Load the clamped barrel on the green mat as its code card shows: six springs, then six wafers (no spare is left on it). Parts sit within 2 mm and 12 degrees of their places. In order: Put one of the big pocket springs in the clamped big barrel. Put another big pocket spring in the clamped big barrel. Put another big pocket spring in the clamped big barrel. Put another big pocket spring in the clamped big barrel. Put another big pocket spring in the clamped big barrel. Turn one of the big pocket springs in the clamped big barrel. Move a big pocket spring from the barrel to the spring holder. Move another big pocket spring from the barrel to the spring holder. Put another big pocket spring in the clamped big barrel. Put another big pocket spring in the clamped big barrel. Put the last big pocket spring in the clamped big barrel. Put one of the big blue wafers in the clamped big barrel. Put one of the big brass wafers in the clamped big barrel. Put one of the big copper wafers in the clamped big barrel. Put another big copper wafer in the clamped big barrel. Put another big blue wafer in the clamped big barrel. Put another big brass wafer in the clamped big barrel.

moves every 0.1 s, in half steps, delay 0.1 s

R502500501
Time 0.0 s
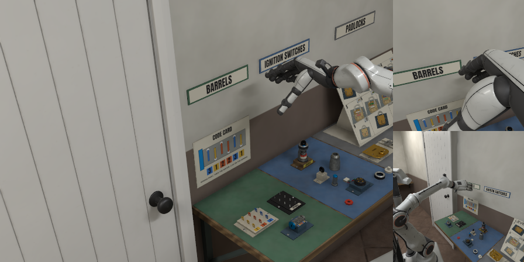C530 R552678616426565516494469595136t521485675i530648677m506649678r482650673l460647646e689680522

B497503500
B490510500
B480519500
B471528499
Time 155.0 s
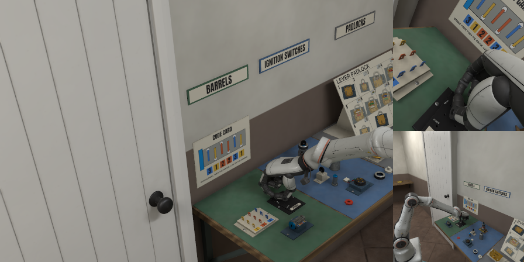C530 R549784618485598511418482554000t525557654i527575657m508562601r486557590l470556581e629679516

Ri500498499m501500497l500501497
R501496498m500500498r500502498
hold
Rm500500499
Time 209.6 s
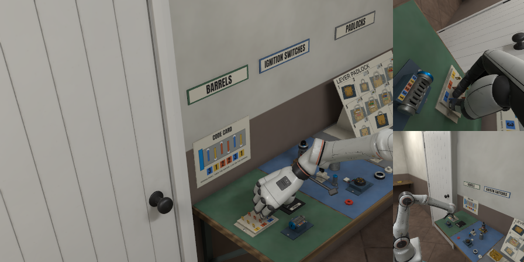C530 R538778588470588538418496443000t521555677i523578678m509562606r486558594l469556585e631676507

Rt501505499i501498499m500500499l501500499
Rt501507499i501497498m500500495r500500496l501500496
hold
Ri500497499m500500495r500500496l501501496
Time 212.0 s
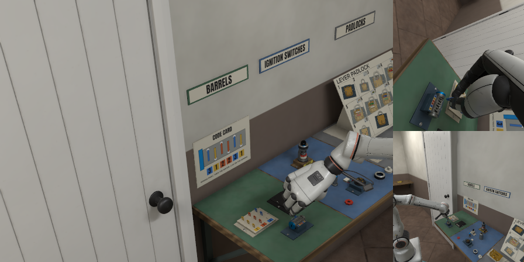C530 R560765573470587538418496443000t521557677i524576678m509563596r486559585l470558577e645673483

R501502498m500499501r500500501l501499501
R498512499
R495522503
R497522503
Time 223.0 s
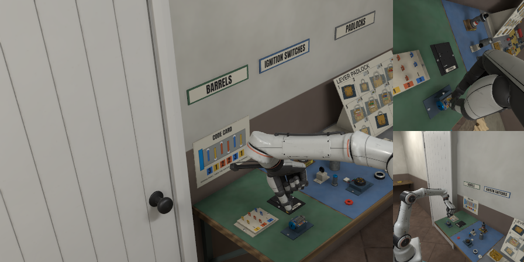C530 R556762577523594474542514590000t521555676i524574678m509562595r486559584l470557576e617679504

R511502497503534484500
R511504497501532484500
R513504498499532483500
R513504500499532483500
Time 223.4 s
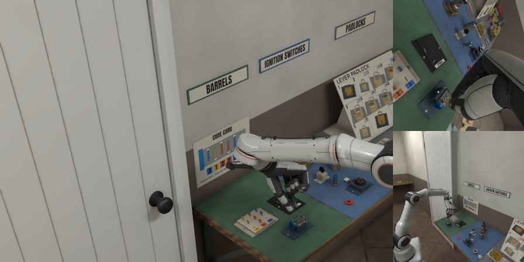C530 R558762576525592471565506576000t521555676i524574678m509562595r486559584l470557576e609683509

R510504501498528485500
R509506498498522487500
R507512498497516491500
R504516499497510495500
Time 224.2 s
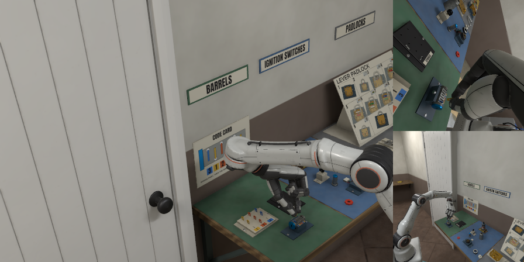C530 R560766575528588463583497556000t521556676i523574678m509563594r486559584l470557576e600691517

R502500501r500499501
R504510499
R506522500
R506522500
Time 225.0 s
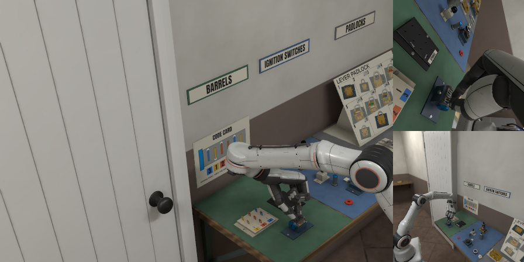C530 R561771575528588463583497556000t522555676i523575678m509562596r486559585l469557577e600691517

Rt500503499i500497499m500500501
Rt500501500i500499500m500500501
Rt500499500i500501500m500500499
Rt500498500i500501500m500500499
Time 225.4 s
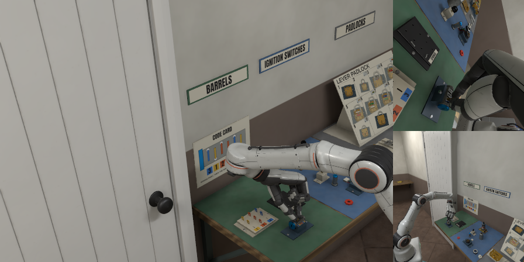C530 R561771575529588463583497556000t521555676i523575679m509562596r486559585l469557577e600691517

Rt500498500i500502500
Rt500497500i499503500
Rt500494500i499507500m500500502r500500501l500500501
Rt500494500i499508500m500499505r500500503l500499502
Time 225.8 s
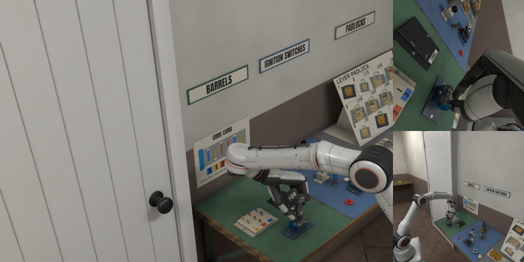C530 R561771575529588463583497556000t521553676i523577678m509563596r486558585l469557577e600691517

Rt500493501m500499507r500501505l500500504
Rt501493501m500499505
Rt501493501m500500503r500500503l501500502
Rt501492502m500500503r500499502l501500502
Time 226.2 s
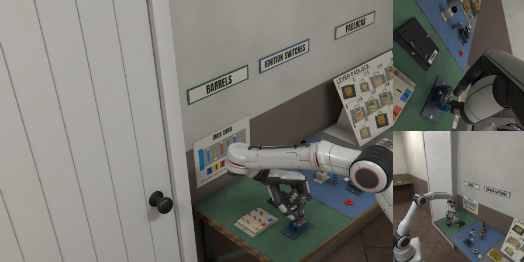C530 R561771575529588463583497556002t521550675i522585678m509561603r486559590l469557581e600691517

Rt501492502r500499502
Rt501492502r500499502l500499502
Rt502491502
R501498498t501497502i500497500r500499502l501499502
R499484498499498502500t501498500i500497499r500499501l501500501
R497470497499494504500t501503499i501494498m500500496r500500497l501500498
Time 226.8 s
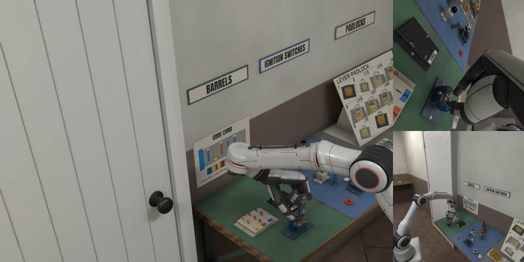C530 R561771576529588463583497556003t521549676i522584678m509561605r486557593l470556584e600691518

R496472499500488506500t500506499i501495499m500499495r500500496l500500496
R496482501501480511500m500500495r500500496
R498490501500474513500t499500501i499504501m500500503r500500503l500500503
R498492499500470515500t500499500i500501500m500501504r499500503l500500503
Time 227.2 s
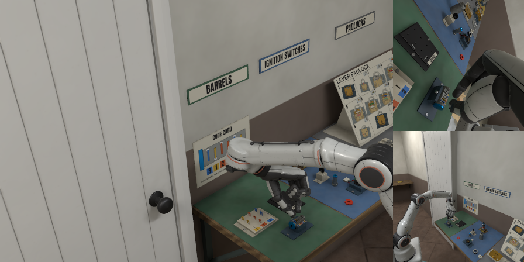C530 R560766576528589465577501564000t522553676i523578677m509561601r486557590l470556581e603688515

R496494501499466516500t500498501i499504501
R493494502499466516500m500500502r500500501l500500501
R495494503497468516500
R495494503497468516500
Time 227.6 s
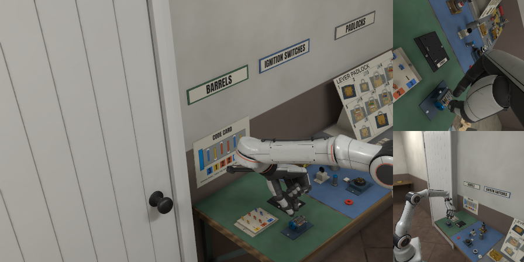C530 R558765577526592471559509581000t521551677i522582678m509562605r486557593l469556584e610683509

R494494505497466516500
R494494505495466515500
R494494505494466513500
R492494506494466513500
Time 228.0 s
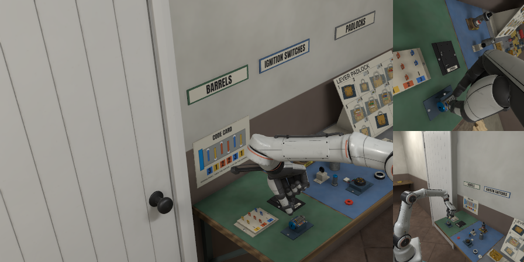C530 R556765578524594474535517592000t521550677i522582678m509561606r486557594l469556585e618679504

R492496506495466511500
R492496506493466510500
R490498505493466510500
R489496507493466508500
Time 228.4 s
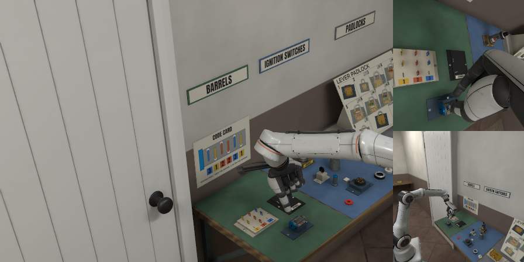C530 R554764579524594475508524597000t521550677i522582678m509561606r486557594l469556585e623677502

R490496505494466507500
R488498505494466507500
R488500505496464505500
R488500505496464505500
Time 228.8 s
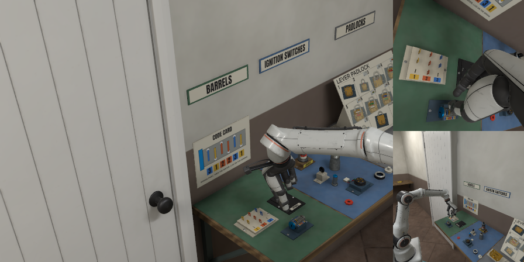C530 R551764581526594476481529594000t521550677i522582678m509561606r486557594l469556585e625676501

R487498502497464503500
R487498502498464501500
R485500502498466501500
R485500500499466502500
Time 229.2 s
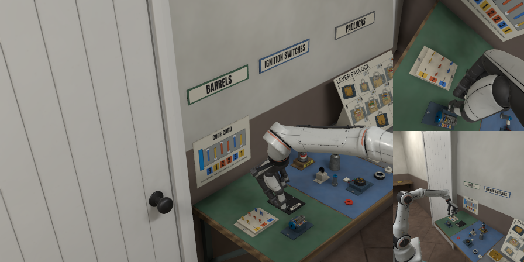C530 R548764582531593482456531584000t521550677i522582678m509561606r486557594l469556585e625676502

R487500500499464502500
R488500498501464502500
R488500498503464503500
R489498497503464503500
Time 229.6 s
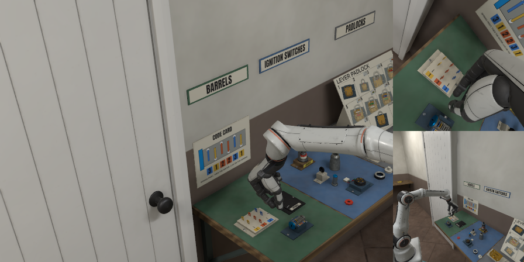C530 R544765583534594491434531569000t521550677i522582678m509561606r486557594l469556585e625676502

R489500497503466503500
R490500497505466504500
R490500497505466504500
R491500495507466504500
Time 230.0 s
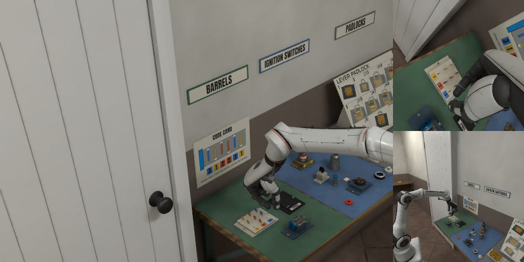C530 R541765583534594506416527546000t521550677i522582678m509561606r486557594l469556585e626676501

R493502496507466506500
R493502494507466506500
R495502494507466506500
R495502494508466509500
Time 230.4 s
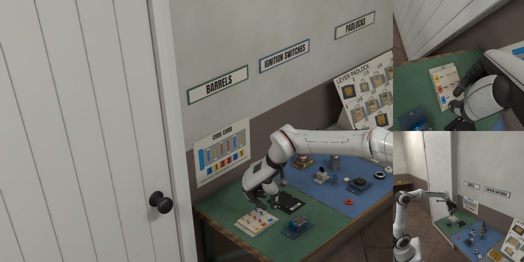C530 R538766583528594519406523524000t521550677i522582678m509561606r486557594l469556585e629675499

R495500496508466509500
R497502497508466509500
R497504495507466511500
R499504496507466512500
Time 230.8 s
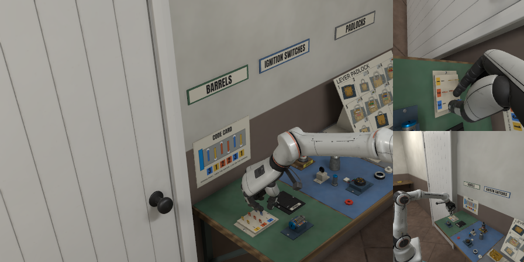C530 R536766583517594530402517502000t521550677i522582678m509561606r486557594l469556585e631675498

R501504498505468512500
R500504500505468512500
R501504498505466512500
R501504498504466514500
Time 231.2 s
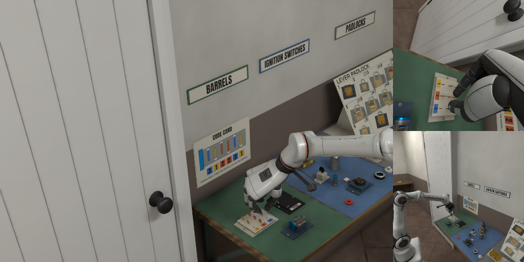C530 R534767582500593538403509478000t521550677i522582678m509561606r486557594l469556585e633674497

R502506501504468514500
R501506502504468514500
R501506502502472513500
R501508502501478511500
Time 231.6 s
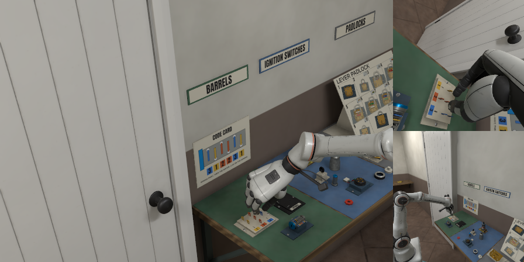C530 R533768583478589539412500452000t521550677i522582678m509561606r486557594l469556585e633675500

R501516502502484507500
R502526501501492504500
R502528499499496502500
R502522499
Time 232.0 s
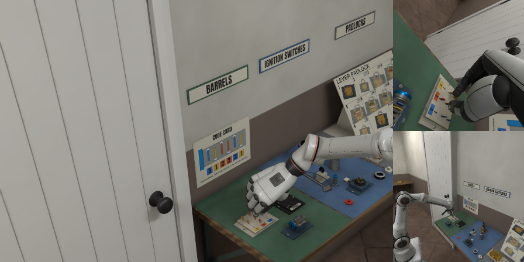C530 R532773583470588537418496443000t521550677i522582678m509561606r486557594l469556585e631676504

R502510501
hold
R502498499
hold
R501500498
R500504500
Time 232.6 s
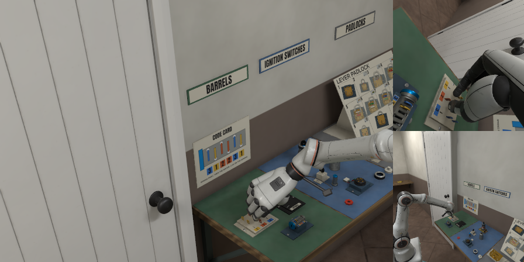C530 R532775583470588537418496443000t521550677i522582678m509561606r486557594l469556585e631676504

R502508501
R502508499
R502508499
R501508498
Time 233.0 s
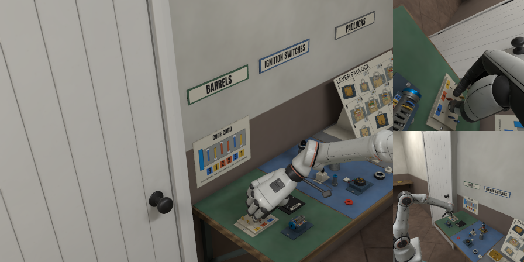C530 R532777583470588537418496443000t521550677i522582678m509561606r486557594l469556585e630676505

R501508498
R502504499
hold
hold
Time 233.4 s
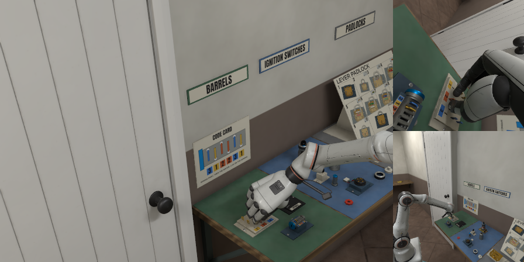C530 R532778583470588537418496443000t521551677i522582678m509561606r486557594l469556585e630676505

Rt501504500i501497500
Rt501506500i501495500
Ri501494500
Rt500506500i500494500
Rt501501499i500498499
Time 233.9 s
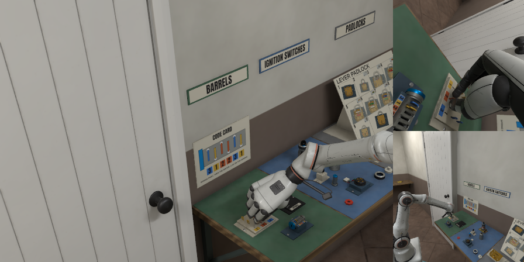C530 R532778583470588537418496443000t521555677i523578679m509561606r486557594l469556585e630676505

Rt501505498i501496498m500500497r500500498l501500498
Rm500499495r500500496l501501496
Rt501504499r500500496
Rm500500496r500500496l500500496
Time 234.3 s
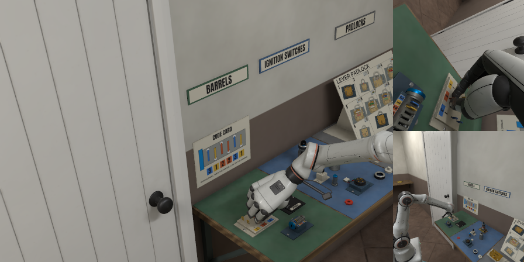C530 R532779583470588537418496443000t521556676i524576678m509561603r486557592l470556583e630676505

Rm500501497r500501497l500500497
Rm500501497r500501497
hold
R501494498
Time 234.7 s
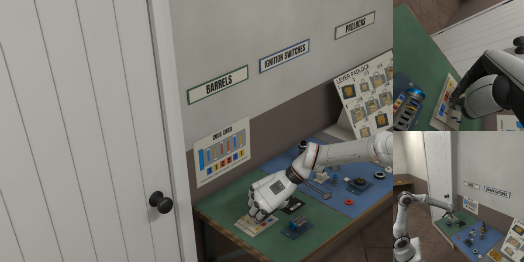C530 R532779583470588537418496443000t521556676i524576678m509562598r486558587l470556578e630676506

R501486498
R500480500
R502474499i500498500m500500499r499501499
R509464498
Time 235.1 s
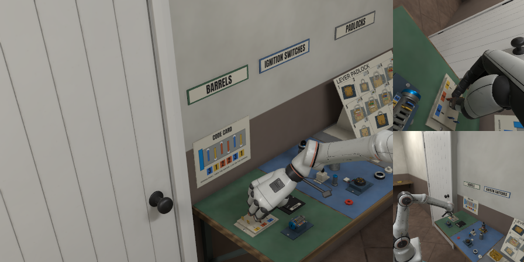C530 R532776583470588537418496443000t521556677i524576678m509562598r486558587l470556578e630676505

R518454497
R540456491i500497499
R563464484
R582474477
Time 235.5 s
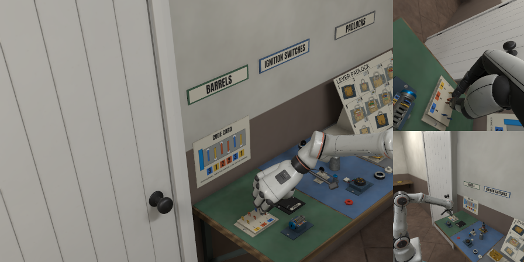C530 R538767581470588538418496443000t521557676i523576678m509562597r486558586l469556578e634675500

R590484477499500498500
R584490479
R572496482t500505499i500496499l501501499
R550504486i501496499m500501499r500501499
